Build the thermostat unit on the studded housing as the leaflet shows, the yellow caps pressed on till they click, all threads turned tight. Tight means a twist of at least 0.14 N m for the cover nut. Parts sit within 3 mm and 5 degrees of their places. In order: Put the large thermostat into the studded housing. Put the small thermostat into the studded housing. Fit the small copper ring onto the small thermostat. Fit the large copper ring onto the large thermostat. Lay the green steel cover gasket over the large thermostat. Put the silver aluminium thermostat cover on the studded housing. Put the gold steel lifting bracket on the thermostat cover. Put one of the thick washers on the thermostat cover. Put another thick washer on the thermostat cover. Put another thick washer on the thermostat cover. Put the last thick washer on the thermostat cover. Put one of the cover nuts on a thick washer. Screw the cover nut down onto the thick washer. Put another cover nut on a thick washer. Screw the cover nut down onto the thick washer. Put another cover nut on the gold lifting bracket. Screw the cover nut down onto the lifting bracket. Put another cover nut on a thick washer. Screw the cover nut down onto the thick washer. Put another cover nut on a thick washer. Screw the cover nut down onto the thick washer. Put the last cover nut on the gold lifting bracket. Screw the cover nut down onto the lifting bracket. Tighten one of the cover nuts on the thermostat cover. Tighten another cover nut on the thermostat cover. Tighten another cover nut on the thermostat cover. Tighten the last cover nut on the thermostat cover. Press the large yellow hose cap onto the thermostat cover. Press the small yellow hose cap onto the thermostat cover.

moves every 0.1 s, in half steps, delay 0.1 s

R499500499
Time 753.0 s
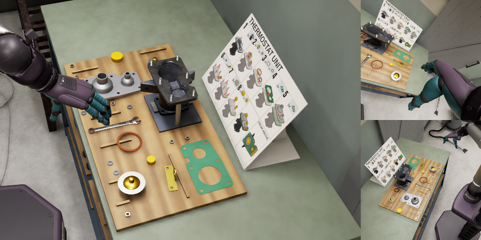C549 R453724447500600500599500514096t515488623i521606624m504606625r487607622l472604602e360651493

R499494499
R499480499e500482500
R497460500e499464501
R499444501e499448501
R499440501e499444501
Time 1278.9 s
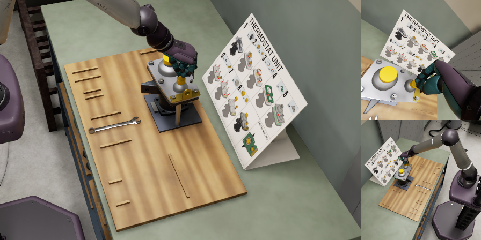C549 R514762526500600500598500518000t515542624i523550625m506552624r490540564l479539558e422651507

hold
Rr500501498
Rl500501499
hold
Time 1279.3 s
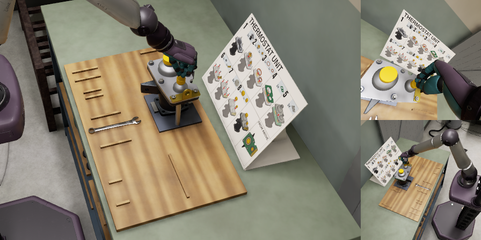C549 R514763526500600500598500518000t515543624i524551625m506552625r490541561l478540555e422651507

R498500496
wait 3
R499498499
hold
R499502499
R500506500
R499512501
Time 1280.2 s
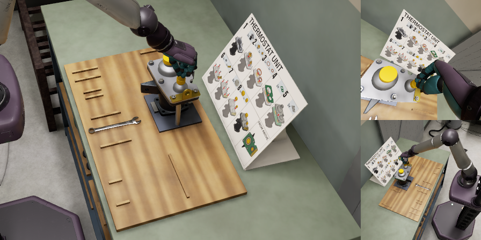C549 R514763526500600500598500518000t515543624i524551625m506552625r490541561l478540555e423652507

R499512501
R499512499
R497510497
R497512497
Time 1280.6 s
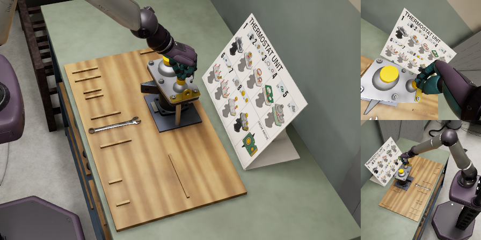C549 R514765526500600500598500518000t515543624i524551625m506552625r490541561l478540555e424652507

R497512497t500505498i499497499m500498499
R497514497t501508498i498495499m500497499r499501498l500500499
Rl500501498
Rt501508497r500501497
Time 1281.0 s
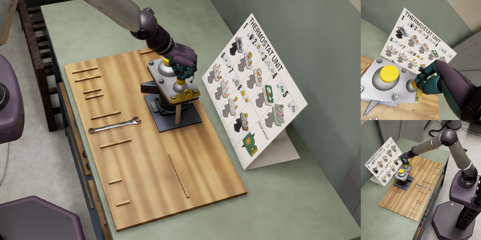C549 R514766526500600500598499518000t515542624i524550625m506552624r490541560l478540555e425653507

Rl501501498
Rt501506498i499497499
Rt501508497i499496498l500500499
Rr499501499
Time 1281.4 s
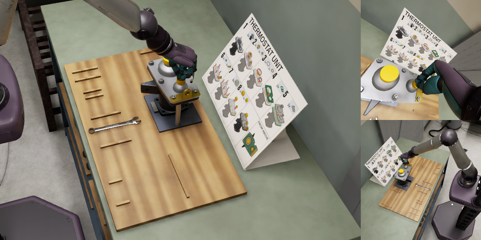C549 R514766526500600500598500518000t515543624i523550626m507551625r490542557l479541552e425653507

hold
R497508497
R496484496l500501499
R491456495t501507498i499497499
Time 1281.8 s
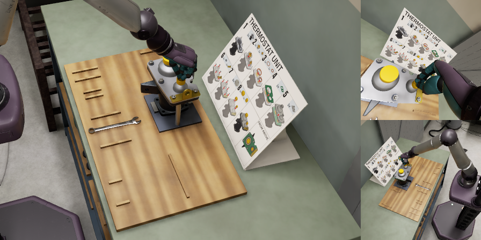C549 R514765526500600500598500518000t515543624i524550625m507551625r489543557l478541552e424653507

R477420489t500493502i502510503m500511503r500499501l501499501
R456396483t500465504i504533504m501533505r500498504l501498505
R418400467t499451501i503548500m502551501r501498508
R387418457t500453497i499542497m499541498l500499504
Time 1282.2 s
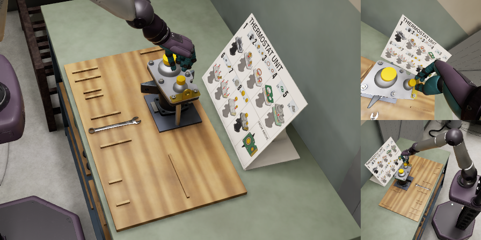C549 R510753525500600500598500518032t515525628i527571629m507572629r490541559l478540554e417648505

R367442449500500500500i497526495m499525496
R363458447t501488497i497512497r500500502l500500502
R375472451r500500502
R397480458l500500502
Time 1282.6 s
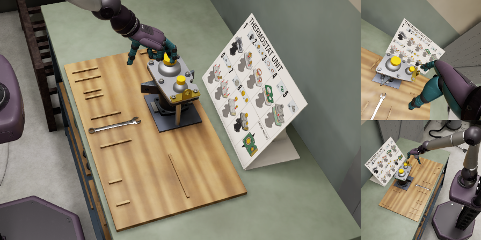C549 R486743516501600500598499518096t515488623i524605625m507606626r490540565l478540558e390639491

R433490472
Rl501499502
hold
hold
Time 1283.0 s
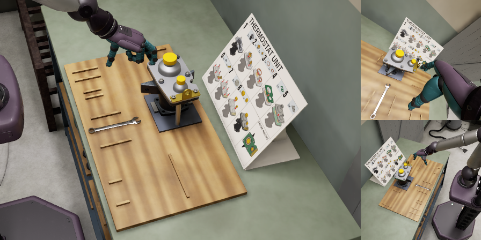C549 R478741513501600500598499518096t515488623i524604625m507606626r490540566l479539560e383638483

hold
hold
hold
hold
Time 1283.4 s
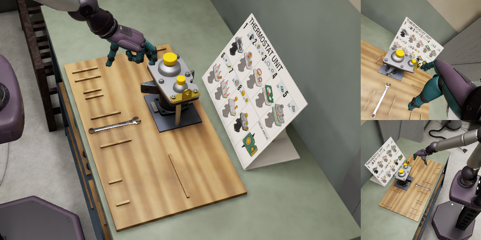C549 R478741513500600500598500518096t515488623i524604625m507606626r491540566l479539560e383638483

hold
hold
hold
hold
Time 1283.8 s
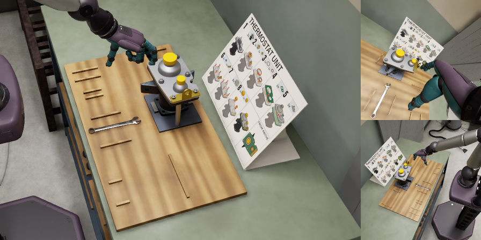C549 R478741513500600500598500518096t515488623i524604625m507606626r491540566l479539560e383638483

done
